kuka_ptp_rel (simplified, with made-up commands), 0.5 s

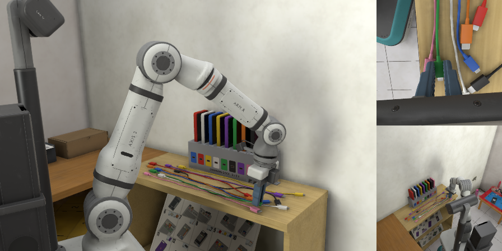R joints 11 17 113 10 56 -132, 499 -54 29, -7 16 -99, 91 42 0, 12. Torso joints 316. Camera -184 -921 532, 45 86 -24, 88 -47 -4

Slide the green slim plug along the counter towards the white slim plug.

PTP_REL {A1 2.56, A2 4.77, A3 -5.02, A4 -0.84, A5 1.14, A6 -5.39}
GRIP(0.5)
